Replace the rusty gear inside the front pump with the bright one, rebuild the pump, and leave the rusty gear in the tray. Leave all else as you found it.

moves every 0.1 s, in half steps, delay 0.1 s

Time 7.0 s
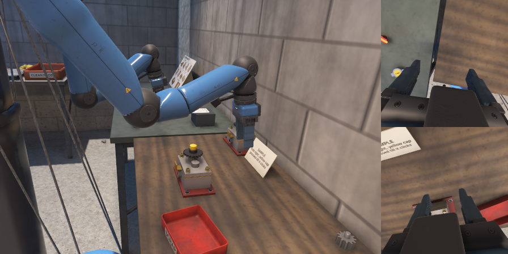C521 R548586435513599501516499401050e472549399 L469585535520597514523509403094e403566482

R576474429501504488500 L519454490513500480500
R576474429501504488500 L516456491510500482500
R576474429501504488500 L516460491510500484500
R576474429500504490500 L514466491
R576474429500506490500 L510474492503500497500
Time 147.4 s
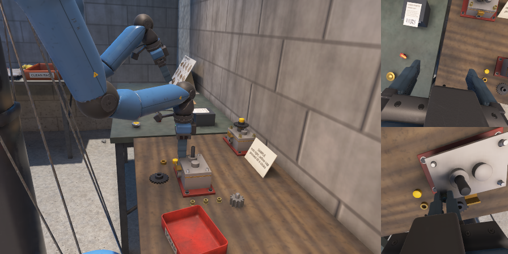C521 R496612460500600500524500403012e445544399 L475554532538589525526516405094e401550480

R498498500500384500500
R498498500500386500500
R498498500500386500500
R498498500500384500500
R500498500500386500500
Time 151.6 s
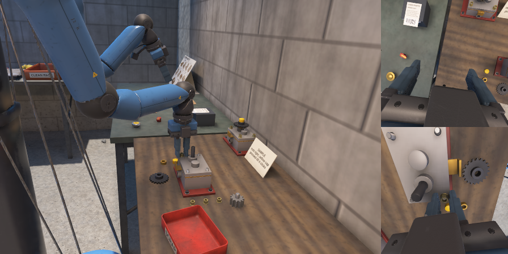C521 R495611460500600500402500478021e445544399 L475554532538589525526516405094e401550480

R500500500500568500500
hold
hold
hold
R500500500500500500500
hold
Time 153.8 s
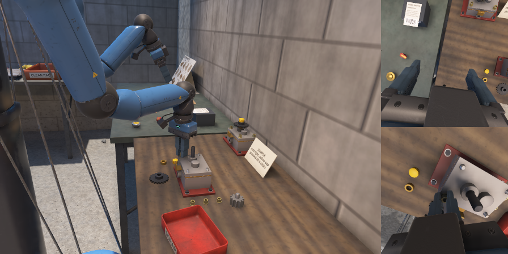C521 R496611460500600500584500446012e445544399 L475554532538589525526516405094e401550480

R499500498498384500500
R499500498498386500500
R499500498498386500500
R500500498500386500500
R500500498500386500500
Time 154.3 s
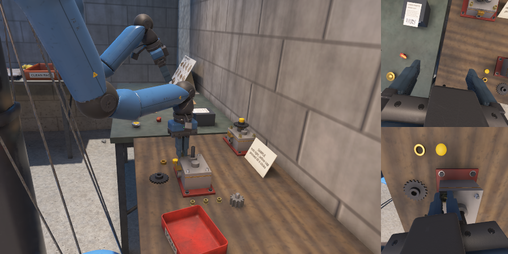C521 R495611460500600500587500549012e445544399 L475554532538589525526516405094e401550480

R500500498498384500500
R500500498498384500500
R500500498500386500500
R500500498500394500510
R500500498500432500509
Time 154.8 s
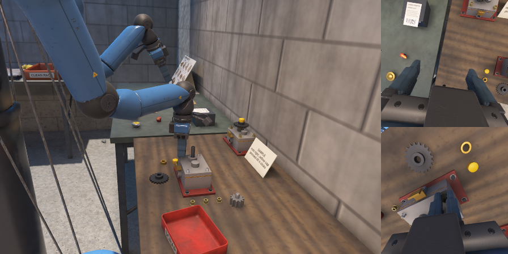C521 R495611460500600500497500600012e445544399 L475554532538589525526516405094e401550480

hold
hold
hold
hold
R500498502
hold
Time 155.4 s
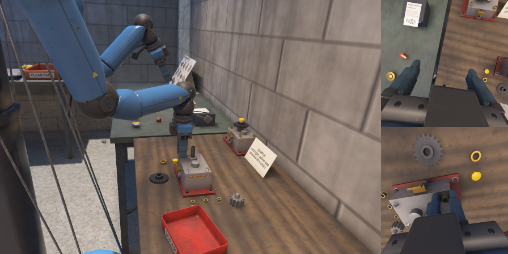C521 R496611460500600500478500598021e445544399 L475554532538589525526516405094e401550480

hold
hold
R500500500500548500500
R500500500500596500500
R500500500500614500500
R500498500500614500500
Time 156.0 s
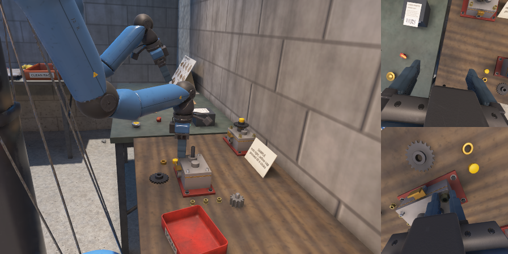C521 R496611460500600500513500599021e445544399 L475554532538589525526516405094e401550480

R500498500500614500500
R500500498500614500500
R499500498500616500500
R500500500500616500500
R500500500500614500500
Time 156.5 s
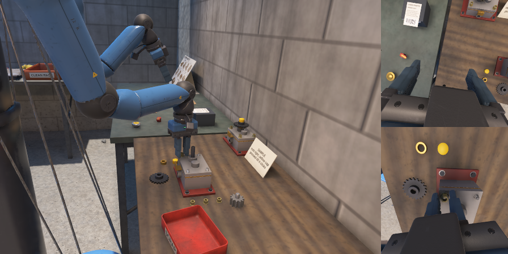C521 R496611460500600500594500534021e445544398 L475554532538589525526516405094e401550480

R500500500500614500500
R500500500500614500500
R500500500500616500500
R500500500500616500500
R498498500500614500500
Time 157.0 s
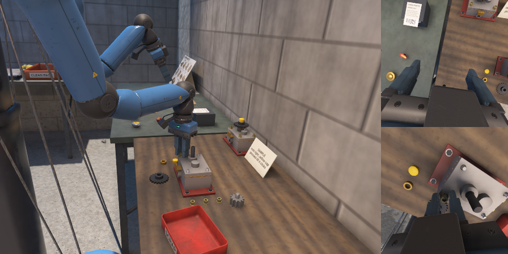C521 R496611460500600500574500432021e445544399 L475554532538589525526516405094e401550480

R498498500500614500500
R500500500500616500500
R500500500500614500500
R500500500502614500500
R500500500502616500500
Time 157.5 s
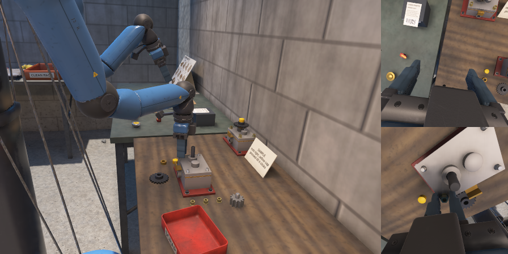C521 R496611460500600499474499403021e445544399 L475554532538589525526516405094e401550480

R500500500500616500500
R500498500500614500500
R500498500500614500500
R500500500500616500500
R500500500500608500479
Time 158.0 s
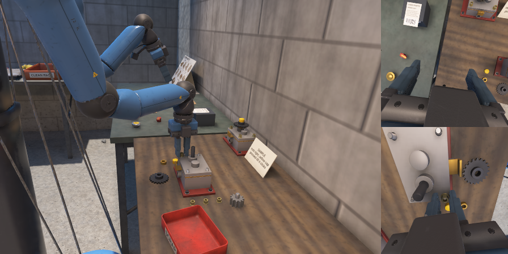C521 R496611460500600500402500478021e445544399 L475554532538589525526516405094e401550480

R500500500500566500500
hold
R498498500500504500500
R500498500
hold
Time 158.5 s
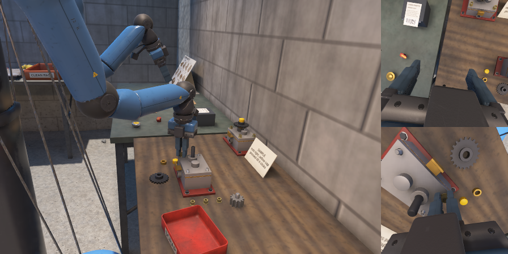C521 R495611460500600500404500530012e445544399 L475554532538589525526516405094e401550480

hold
hold
R500498500500450500500
R500498500500402500500
R500498500500386498500
R500498500500386500500
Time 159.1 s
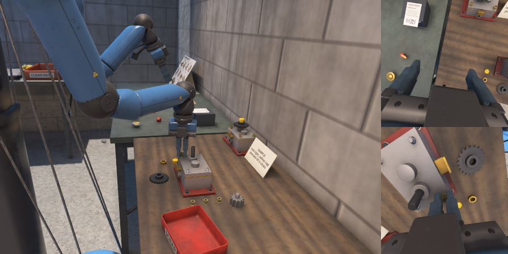C521 R496611460500600500400500494012e445544399 L475554532538589525526516405094e401550480

R500498500500386500500
R500498500500386500500
R500498500500386500500
R500498500500384500500
R498498500500384500500
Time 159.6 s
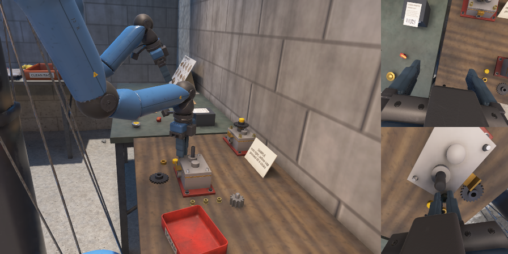C521 R496611460500600500459500409012e445544399 L475554532538589525526516405094e401550480

R498498500500386500500
R498498500500386500500
R499498498500384500500
R499498498500384500500
R499498498500386500500
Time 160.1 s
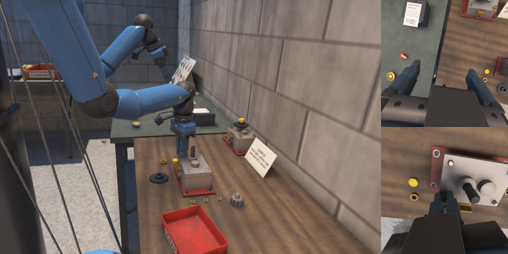C521 R496611460500600500562500422012e445544399 L475554532538589525526516405094e401550480

R500498498498386500500
R500498498498384500500
R500498498500384500500
R500498498500386500500
R500498498500386500500
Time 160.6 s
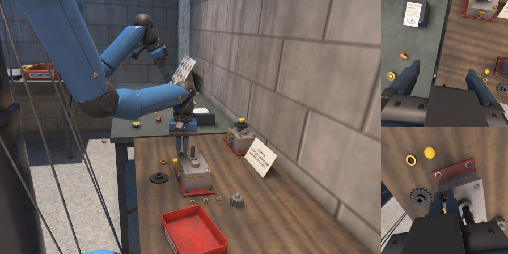C521 R495611460500600500598500519012e445544399 L475554532538589525526516405094e401550480

R500498498500386500500
R500498498500386500500
R500498498500384500500
R500498498500384500500
R500498498500394500510
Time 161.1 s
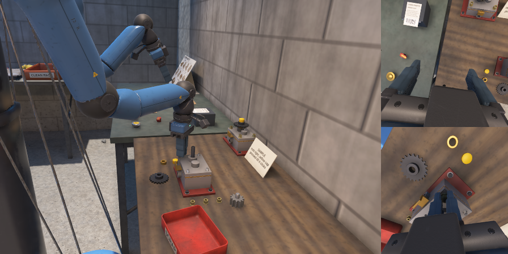C521 R495611460500600500528500596012e445544399 L475554532538589525526516405094e401550480

R500498498500434500509
R500498498500476500500
hold
hold
hold
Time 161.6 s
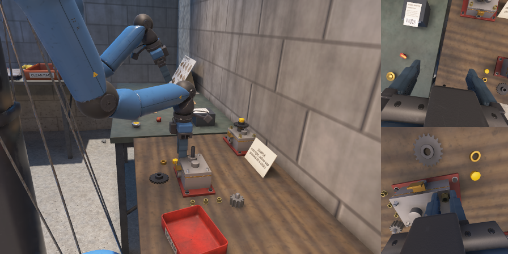C521 R496611460500600500477500597021e445544399 L475554532538589525526516405094e401550480

hold
hold
R500500502500548500500
R500500500500598498500
R500500500500614498500
R500500500500614500500
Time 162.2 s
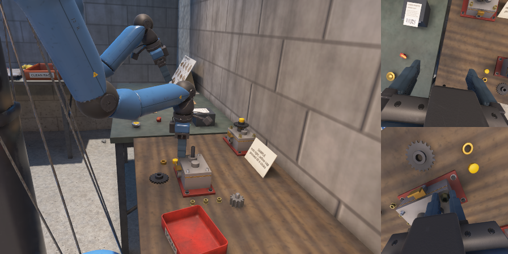C521 R496611460500600500513500599021e445544399 L475554532538589525526516405094e401550480

R500500500500614500500
R500500500500616500500
R500500500500614500500
R500498500500614500500
R500498500500616500500
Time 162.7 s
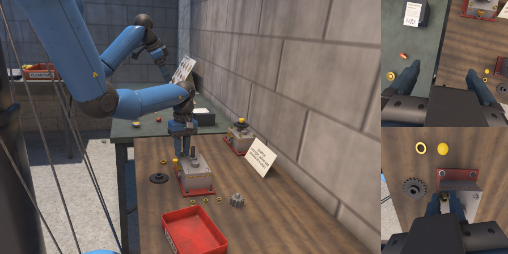C521 R496611460500600500594500534021e445544399 L475554532538589525526516405094e401550480

R500500500500616500500
R498500500500614500500
R500498500502614500500
R500500500502614500500
R500500500500614500500
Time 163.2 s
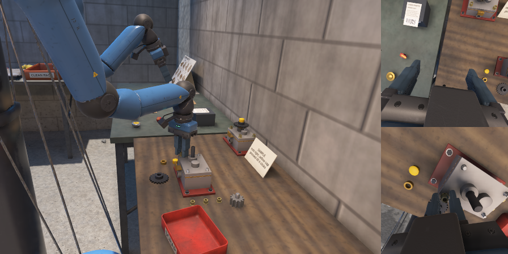C521 R496611460500600500574500432021e445544399 L475554532538589525526516405094e401550480

R498500500500614500500
R500500500500616500500
R500500500500616500500
R500498500500616500500
R500498500500614500500
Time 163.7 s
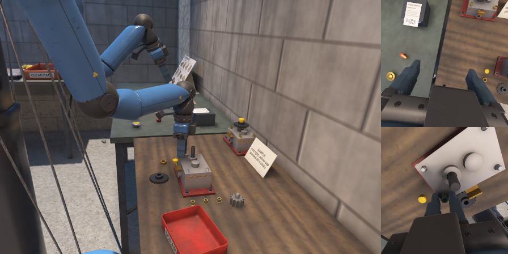C521 R496611460500600500474500403021e445544399 L475554532538589525526516405094e401550480

R500500500500614500500
R500500500500614500500
R500500500500614500500
R500500500500616500500
R500498500500608498479
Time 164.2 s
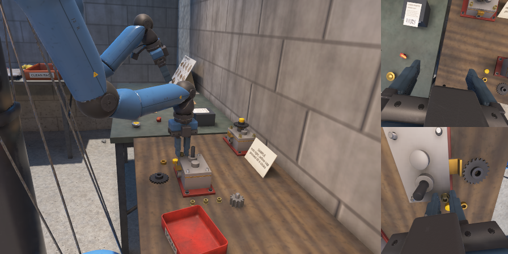C521 R496611460500600500402500478021e445544399 L475554532538589525526516405094e401550480

R500498500500566498500
R498500500500524500500
hold
hold
hold
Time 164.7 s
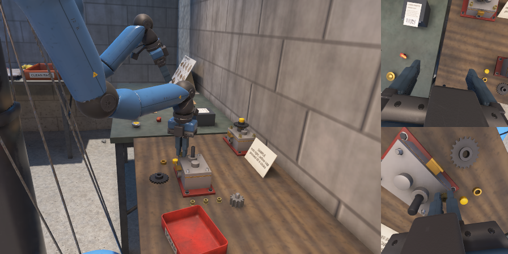C521 R496611460500600500405500530012e445544399 L475554532538589525526516405094e401550480

hold
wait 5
R500502498500450500500
R500502498500402500500
R500500498498386500500
R500500498498386500500
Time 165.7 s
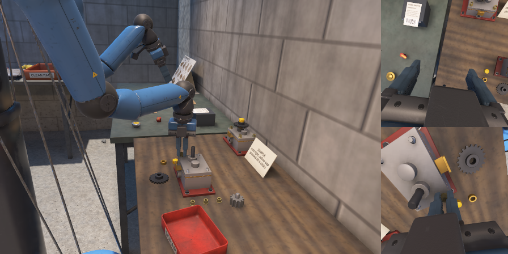C521 R496611460500600500400500494012e445544399 L475554532538589525526516405094e401550480

R500500498500384500500
R500500498500386500500
R500500498498386500500
R500500500498384500500
R500500500498384500500
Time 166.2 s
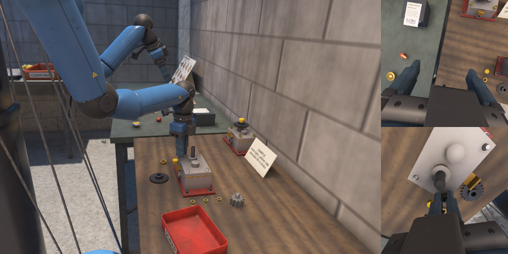C521 R495611460500600500459500409012e445544399 L475554532538589525526516405094e401550480

R500500500500386500500
R500500500500386500500
R500498500498384500500
R500498500498384500500
R500498500500386500500
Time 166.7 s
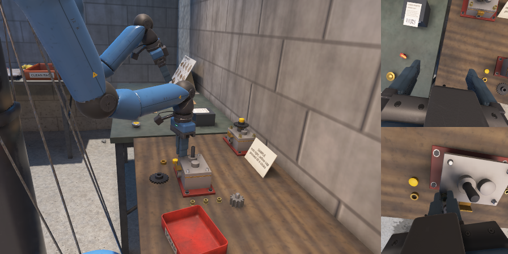C521 R495611460500600500562500422012e445544399 L475554532538589525526516405094e401550480

R500498500500386500500
R500498500500384500500
R500498500500384500500
R500498500500384500500
R500498500500386500500
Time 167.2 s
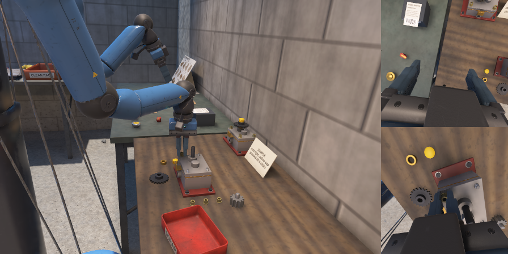C521 R496611460500600500598500519012e445544399 L475554532538589525526516405094e401550480

R500498500500386500500
R500496500500386500500
R500498500500386500500
R500500500500384500500
R500498500500392500500
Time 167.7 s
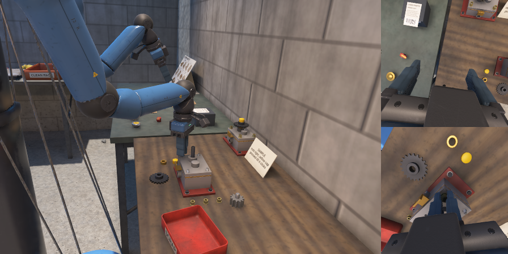C521 R496610460500600500529500596012e445544399 L475554532538589525526516405094e401550480

R500498500500434500500
R500500500500478500500
hold
hold
R499478494500528500500
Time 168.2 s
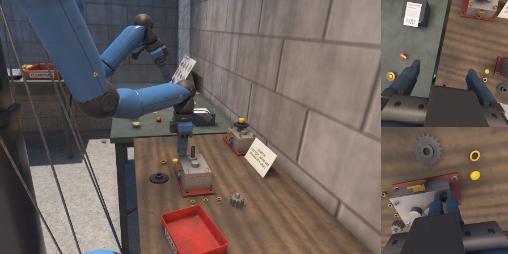C521 R496610460500600500478500597012e445544399 L475554532538589525526516405094e401550480

R498458483500560500500
R499462461500586500500
R500476436500604500500
R499494424500610500500
R497508423498612500500
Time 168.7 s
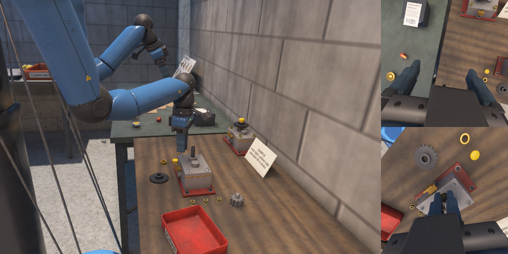C521 R496603452500600500538500593012e442546393 L475554532538589525526516405094e401550480

R499518424498612500500
R501524426500612500500
R500530430500612500500
R499534432498612500500
R499538434498612500500
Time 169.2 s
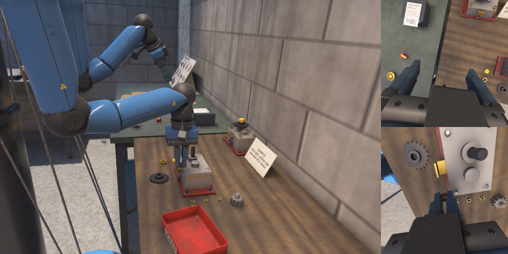C521 R495608431500600500599500512012e433549381 L475554532538589525526516405094e401550480

R498544436500612500500
R499552442500612500500
R499556451500610500500
R499554467498600500500
R500550482498584500500
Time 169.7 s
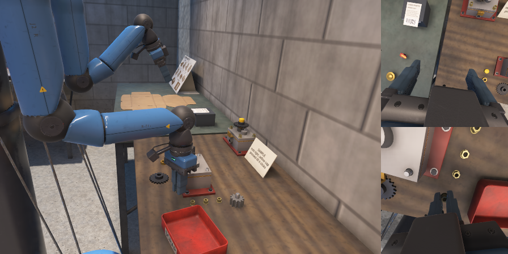C521 R495621415499600500558500419012e427550376 L475554532538589525526516405094e401550480

R501536494500548498500
R500522500500516498512
R498510500
hold
hold
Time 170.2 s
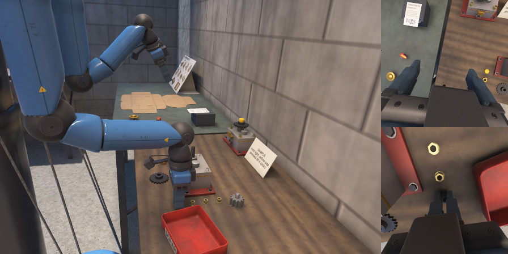C521 R495630413500600500522499402012e427550376 L475554532538589525526516405094e401550480

hold
hold
hold
hold
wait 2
R502498500
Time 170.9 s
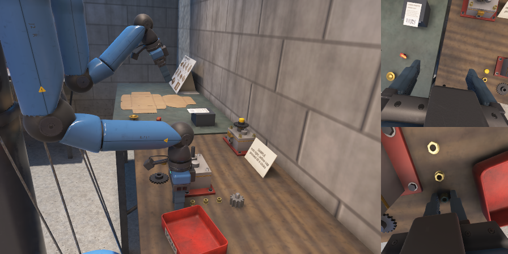C521 R495630412500600499522499403024e427550376 L475554532538589525526516405094e401550480

hold
hold
hold
R500480502500490500500
R501458506500474500518
R507440522500448500500
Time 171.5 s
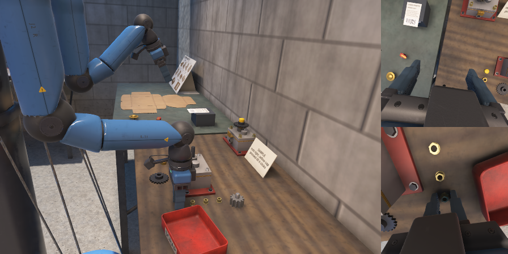C521 R495628413500600500525500403024e427550376 L475554532538589525526516405094e401550480

R517428543500424500500
R525430561500412502500
R528438574500410502500
R532448583500412500500
R534460586500412500500
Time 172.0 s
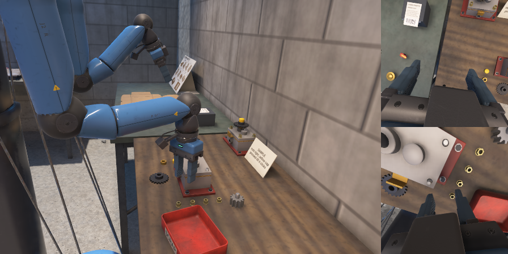C521 R500611425500600500581500441042e434549381 L475554532538589525526516405094e401550480

R531480579500410500500
R526502566500414500500
R516522539502436500500
R505534513502462500500
R500530500500482500500
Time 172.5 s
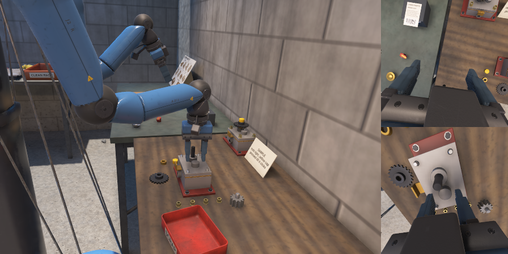C521 R508608444500600500599500515042e446545393 L475554532538589525526516405094e401550480

R499518498500494500460
R500508500500500500460
R500504500500502500460
hold
R500500500500500500469
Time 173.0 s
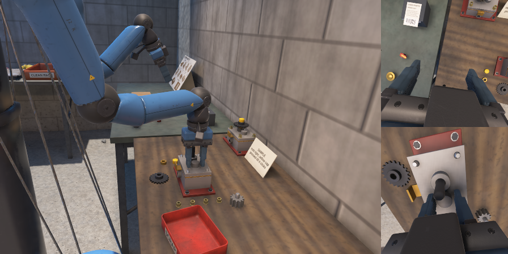C521 R508613444500600500597500522031e447545393 L475554532538589525526516405094e401550480

hold
hold
hold
R500480500
R500458500
R500444500
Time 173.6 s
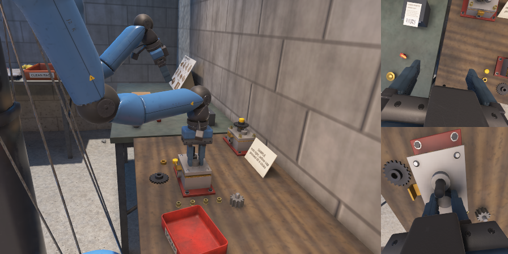C521 R508610444500600499597500522027e447545393 L475554532538589525526516405094e401550480

R498438500 L499500496500504500500
R498436500 L503500478505518505500
R500438502 L506502454511534513460
R500442500 L513510425515540516460
R503444497 L520516406512542517460
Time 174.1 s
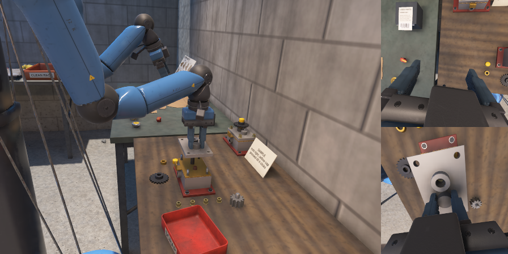C521 R508594445500600499597500522027e447545393 L477554525536590524508523403094e401550479

R508458485 L520522396510542519500
R517478471 L518528393508542518460
R529500445 L520532396506542518460
R543516422 L520536398506544520460
R547526410 L520540398504544519465
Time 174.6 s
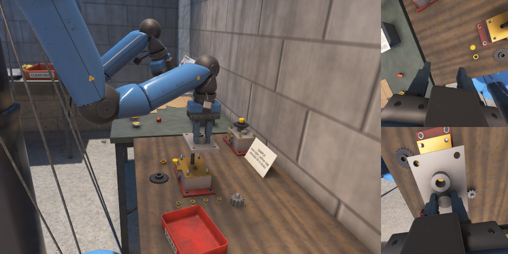C521 R513588435500600499597500522027e448545392 L482562497529594520465529411054e398550479

R550532409 L520542398502544519500
R548538408 L519546402499544520500
R547540410 L516550403499544520500
R547544414 L515556407497544520500
R546548416 L515560409495544519500
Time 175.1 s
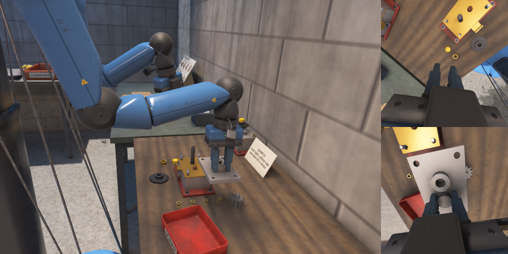C521 R526599410499600500597501522027e451546384 L487575469517598512427521435019e405550479

R546554418 L514566413494546517500
R543558422 L513572419492546517500
R539566431 L511582433490544518500
R532572442499500498500 L508584446488540516500
R521564464 L505572468492524508500
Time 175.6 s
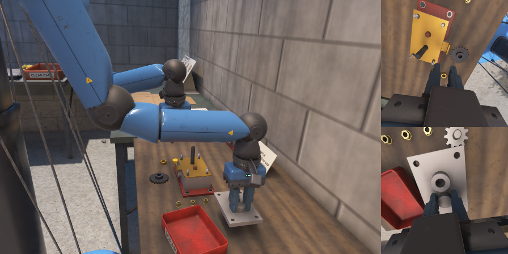C521 R538616389500600500597500522027e459543380 L490595448503600503404503471019e414549475

R509550486 L501552488497508503500
R501532496 L499526498
R500518500500500500515 L498508501498500500500
R500508502 L500500502
hold
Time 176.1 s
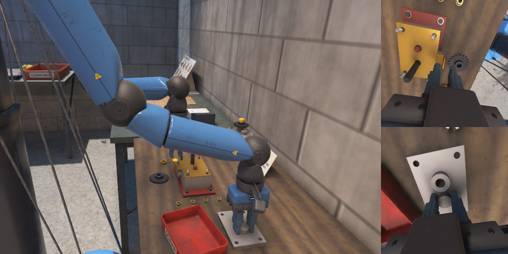C521 R540627385500600499597500522029e465540379 L491605446500600500403500478019e416548474

hold
hold
hold
hold
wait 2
L500518498
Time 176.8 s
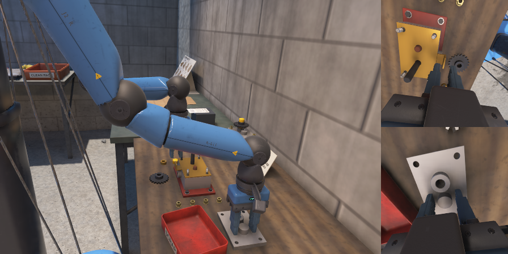C521 R540627386500600499597500522042e465540379 L491605446500600500403500478019e416548474

L502536499
L500542500
L500538500
L500528500
L500516500
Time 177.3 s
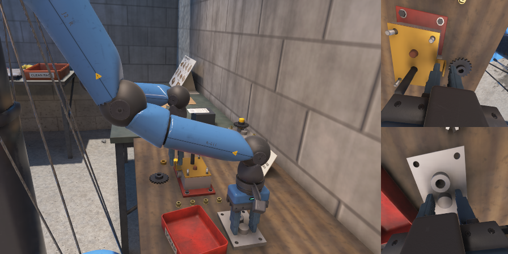C521 R540627386500600499597500522042e465540379 L491613445500600500403500478019e417548474

L500508500
hold
hold
L498498500500500498481
hold
